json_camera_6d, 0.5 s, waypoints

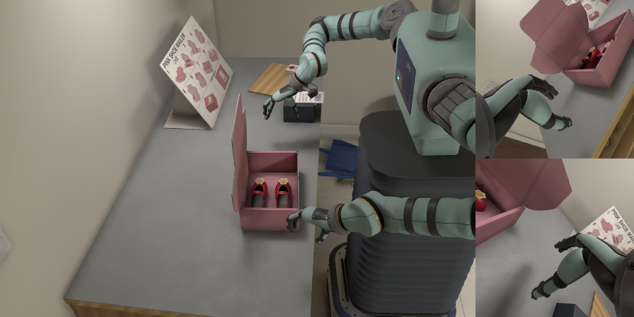R 144 -139 1406, 8 76 64, -99 -1 14, 81, tips 12 -10 103, 18 88 105, 3 90 105. L 162 175 1016, -14 66 73, 86 45 -24, 50, tips 13 -8 104, 17 -71 106, 4 -71 105. Base. Camera 937, -8 -76 -64
{"right": {"position": [0.144, -0.139, 1.406], "rotation": [-0.114, 0.647, -0.754, -0.990, -0.012, 0.140], "gripper": 0.081, "thumb": [0.012, -0.010, 0.103], "index": [0.018, 0.088, 0.105], "middle": [0.003, 0.090, 0.105]}, "left": {"position": [0.162, 0.175, 1.016], "rotation": [0.491, -0.597, 0.634, 0.860, 0.449, -0.243], "gripper": 0.050, "thumb": [0.013, -0.008, 0.104], "index": [0.017, -0.071, 0.106], "middle": [0.004, -0.071, 0.105]}, "base": [0.000, 0.000, 0.000]}

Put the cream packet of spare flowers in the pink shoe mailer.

{"right": {"position": [0.178, -0.263, 1.554], "rotation": [-0.247, 0.643, -0.725, -0.965, -0.098, 0.243], "gripper": 0.081, "thumb": [0.012, -0.010, 0.103], "index": [0.018, 0.089, 0.104], "middle": [0.004, 0.090, 0.105]}, "left": {"position": [0.162, 0.175, 1.016], "rotation": [0.491, -0.596, 0.635, 0.860, 0.448, -0.244], "gripper": 0.050, "thumb": [0.013, -0.008, 0.104], "index": [0.017, -0.071, 0.106], "middle": [0.004, -0.071, 0.105]}, "base": [0.000, 0.000, 0.000]}
